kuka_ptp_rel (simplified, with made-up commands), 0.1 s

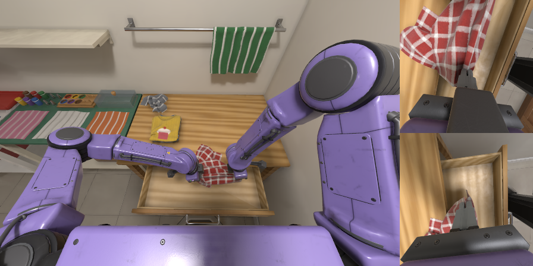R joints 132 -4 20 128 -67 -31 5, 345 -186 903, 3 -25 -97, -100 -6 -1, 3. L joints 80 31 67 119 -99 -67 27, 345 8 875, 5 -24 -97, -100 -6 -4, 2. Torso joints 842. Base. Head 0 54. Camera 123 0 1547, 58 0 -81, 0 -100 0

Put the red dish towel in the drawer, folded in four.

R: PTP_REL {A1 -0.50, A2 -0.61, A3 -0.25, A4 -0.10, A5 -0.40, A6 0.74, A7 0.87}
R: GRIP(5.2)
L: PTP_REL {A1 -0.03, A2 -0.09, A3 -0.16, A4 -0.03, A5 -0.31, A6 0.08, A7 -0.26}
